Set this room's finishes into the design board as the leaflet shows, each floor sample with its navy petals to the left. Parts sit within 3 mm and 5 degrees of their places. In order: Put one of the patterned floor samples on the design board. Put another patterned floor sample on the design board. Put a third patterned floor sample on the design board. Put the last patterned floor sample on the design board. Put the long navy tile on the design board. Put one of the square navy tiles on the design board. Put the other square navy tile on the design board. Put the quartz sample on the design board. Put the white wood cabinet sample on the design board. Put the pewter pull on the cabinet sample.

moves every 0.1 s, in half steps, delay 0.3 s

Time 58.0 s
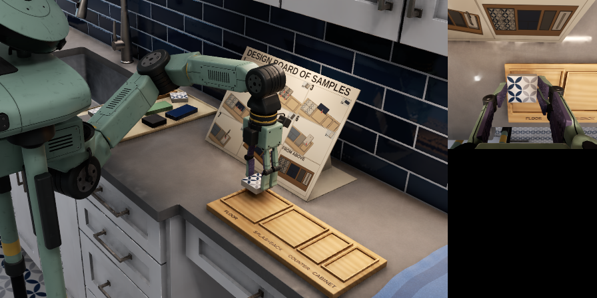C527 R528677554499600500563500422055e462633614

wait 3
R500502498
R501504494
R501506496
R500506498
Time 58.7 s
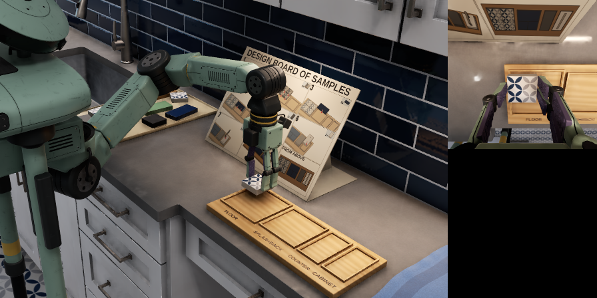C527 R528677554500600500563500422055e462633614

R498508500
R500508500
R500508500
R500510500
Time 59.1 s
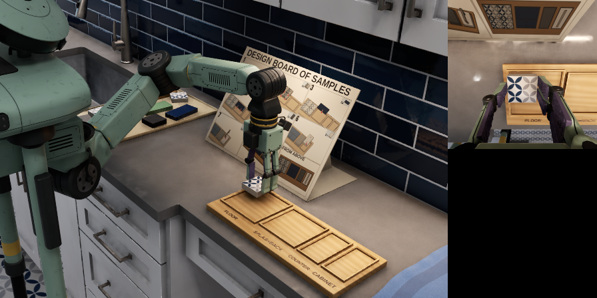C527 R528678554499600500563500422055e463634614

R500510500
R500508500
R500508500
R500508500
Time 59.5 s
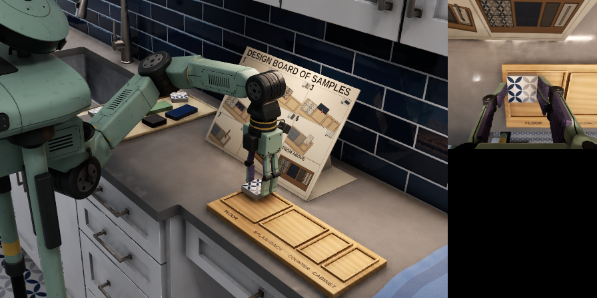C527 R528680554499600500563500422055e463634614

R500506500
hold
hold
R500500500
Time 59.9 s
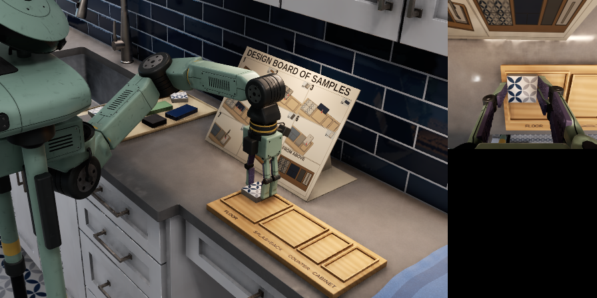C527 R528682554499600500563500422055e463635614

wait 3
R500500500500500500510
R500500500500500500509
hold
hold
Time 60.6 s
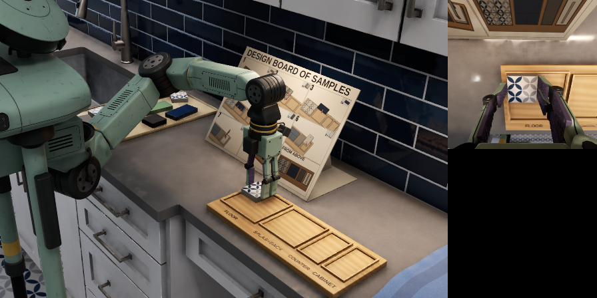C527 R528682554499600500563500422055e463635614

hold
hold
R500486500
R497470503
R479452515
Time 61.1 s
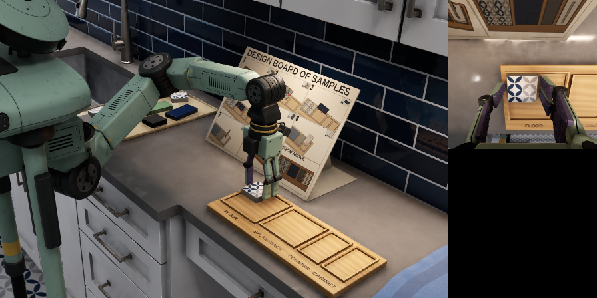C527 R528682554499600500563500422064e463635614

R460444531500498500506
R433454551500492500500
R412470566500484502500
R402482575500472502500e390502549
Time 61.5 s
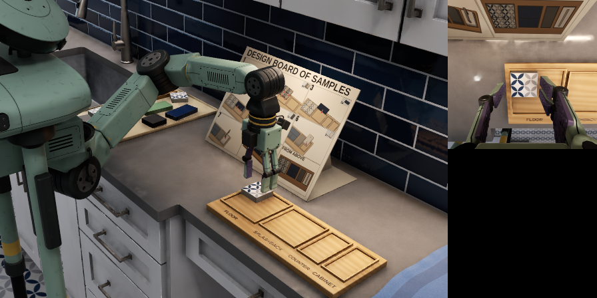C527 R526676555499600500563500422064e461632615

R400492575500460500500e383508544
R400498575498454502500e373506536
R398500577498450502500e366506523
R398500577500448502500e366512513
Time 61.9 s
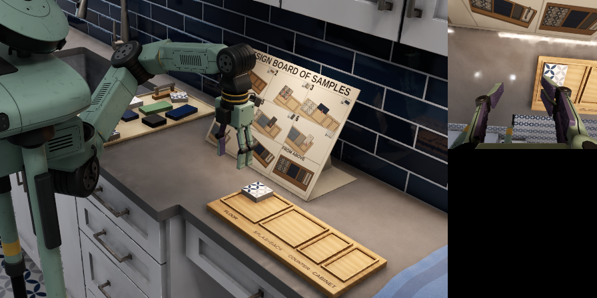C527 R508668568500600500572500430070e441630623

R396500578500448502500e365518503
R396500578500448502500e365520492
R398500577500448502500e371522481
R398500577500448502500e375526472
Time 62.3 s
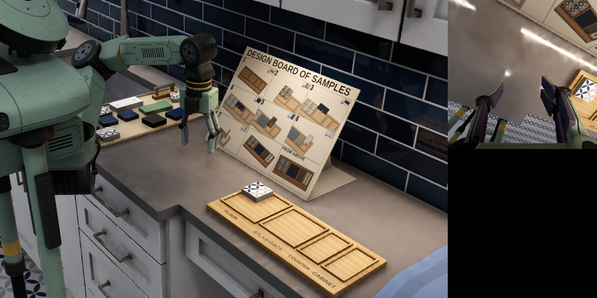C527 R487668584501600499592499460070e412633629

R400502577500448502500e372510450
R400502577500448502500e376496431
R398500577500448502500e388498426
R398500577500450502500e400490417
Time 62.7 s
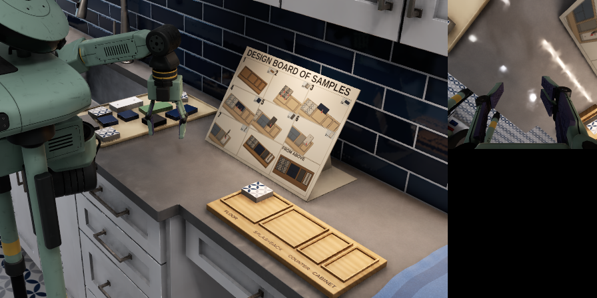C527 R465668601501600500600499497070e383638626

R398504577500450502500e415494418
R407506569500454502500e435508436
R417510563500460502500e451514451
R434514553502472502500e465492450
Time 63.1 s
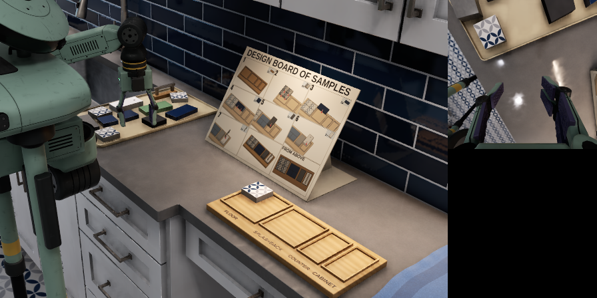C527 R443668617501600499594499535070e358638610

R447516540502482502500e474488456
R465518526e484498475
R483520516
R493512508
